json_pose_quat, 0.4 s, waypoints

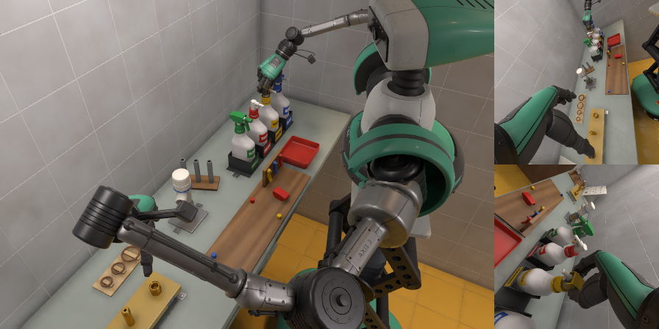R 406 -477 1051, 31 -11 -94, 37 93 1, 21, tips 13 27 124, 22 63 125, 4 64 125, -10 43 56, -22 42 51. L 436 424 1259, 0 0 -100, -35 94 0, 96, tips 15 12 123, 21 -106 124, 4 -106 125, -13 -107 122, -28 -104 102. Base. Camera 156 784 1823, 19 -72 -67, -97 -24 -2
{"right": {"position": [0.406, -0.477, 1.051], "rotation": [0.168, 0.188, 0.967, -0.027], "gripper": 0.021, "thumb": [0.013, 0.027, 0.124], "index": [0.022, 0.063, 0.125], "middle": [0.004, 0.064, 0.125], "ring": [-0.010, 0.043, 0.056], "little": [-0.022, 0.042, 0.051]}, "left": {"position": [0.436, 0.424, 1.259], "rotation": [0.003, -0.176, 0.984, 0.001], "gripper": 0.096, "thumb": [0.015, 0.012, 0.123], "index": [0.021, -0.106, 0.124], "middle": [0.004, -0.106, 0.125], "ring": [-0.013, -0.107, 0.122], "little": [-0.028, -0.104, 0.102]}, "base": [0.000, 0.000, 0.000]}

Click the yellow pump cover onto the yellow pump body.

{"right": {"position": [0.405, -0.478, 1.053], "rotation": [0.160, 0.187, 0.969, -0.025], "gripper": 0.007, "thumb": [0.018, 0.061, 0.110], "index": [0.021, 0.045, 0.119], "middle": [0.005, 0.048, 0.118], "ring": [-0.011, 0.043, 0.056], "little": [-0.021, 0.041, 0.051]}, "left": {"position": [0.438, 0.422, 1.259], "rotation": [0.002, -0.176, 0.984, 0.002]}}
